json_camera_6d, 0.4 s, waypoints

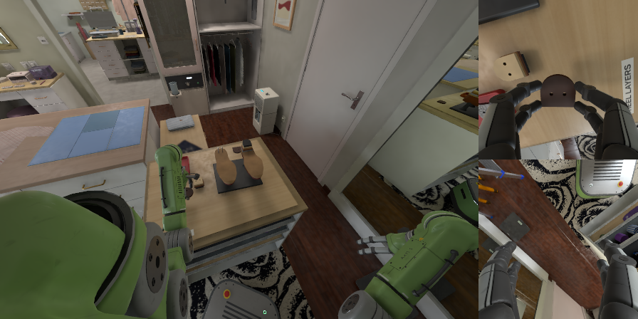R 528 350 586, 0 68 73, -94 -25 23, 126, tips 18 -74 147, 18 74 147, -18 74 147, -18 -74 147. L -261 158 776, 0 68 73, -1 73 -68, 49, tips 18 32 146, 18 -33 147, -18 -35 146, -18 35 146. Base. Head 20 47. Camera 766, 0 -68 -73
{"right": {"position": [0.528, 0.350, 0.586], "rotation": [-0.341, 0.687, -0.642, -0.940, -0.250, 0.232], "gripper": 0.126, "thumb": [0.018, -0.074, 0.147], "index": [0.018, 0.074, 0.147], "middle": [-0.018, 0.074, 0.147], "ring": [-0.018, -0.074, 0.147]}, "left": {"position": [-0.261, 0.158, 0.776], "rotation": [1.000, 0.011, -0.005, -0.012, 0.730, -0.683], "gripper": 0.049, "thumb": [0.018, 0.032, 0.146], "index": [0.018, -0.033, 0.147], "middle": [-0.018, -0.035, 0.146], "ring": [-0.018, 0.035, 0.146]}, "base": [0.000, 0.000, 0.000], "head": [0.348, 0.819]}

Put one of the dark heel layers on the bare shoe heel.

{"right": {"position": [0.528, 0.350, 0.586], "rotation": [-0.341, 0.688, -0.641, -0.940, -0.250, 0.232], "gripper": 0.126, "thumb": [0.018, -0.074, 0.147], "index": [0.018, 0.074, 0.147], "middle": [-0.018, 0.074, 0.147], "ring": [-0.018, -0.074, 0.147]}, "left": {"position": [-0.239, 0.116, 0.772], "rotation": [0.763, 0.473, -0.441, -0.647, 0.560, -0.518], "gripper": 0.034, "thumb": [0.018, 0.026, 0.145], "index": [0.018, -0.025, 0.145], "middle": [-0.018, -0.026, 0.145], "ring": [-0.018, 0.027, 0.145]}, "base": [0.000, 0.000, 0.000], "head": [0.347, 0.819]}
